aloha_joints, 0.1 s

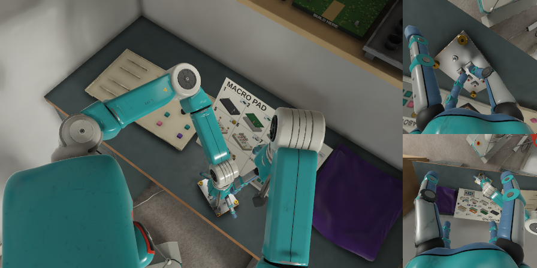R joints 122 17 -60 52 109 -115 -21, 419 35 559, 0 0 -100, -1 100 0, 126, tips 0 -73 123, 72 0 123, 0 72 123, -72 0 123. L joints 75 45 -102 102 -104 57 -82, 398 192 49, -1 -1 -100, -93 -37 1, 8, tips 0 6 123, 92 0 112, 0 -15 123, -94 0 111. Torso joints 477. Base. Camera 194 -184 1245, 15 46 -88, 97 -25 4
[1.302, 0.789, -1.788, 1.784, -1.822, 0.994, -1.423, 0.06, 0.000, 0.006, 0.123, 0.092, 0.000, 0.112, 0.000, -0.015, 0.123, -0.094, 0.000, 0.111, 2.121, 0.299, -1.049, 0.915, 1.900, -2.001, -0.364, 1.00, 0.000, -0.073, 0.123, 0.072, 0.000, 0.123, 0.000, 0.072, 0.123, -0.072, 0.000, 0.123, 0.477, 0.000, 0.000, 0.000]

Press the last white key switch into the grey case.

[1.286, 0.776, -1.793, 1.763, -1.833, 0.984, -1.426, 0.02, 0.000, 0.003, 0.121, 0.095, 0.000, 0.109, 0.000, -0.010, 0.121, -0.095, 0.000, 0.109, 2.121, 0.298, -1.049, 0.915, 1.900, -2.001, -0.364, 1.00, 0.000, -0.073, 0.123, 0.072, 0.000, 0.123, 0.000, 0.072, 0.123, -0.072, 0.000, 0.123, 0.477, 0.000, 0.000, 0.000]
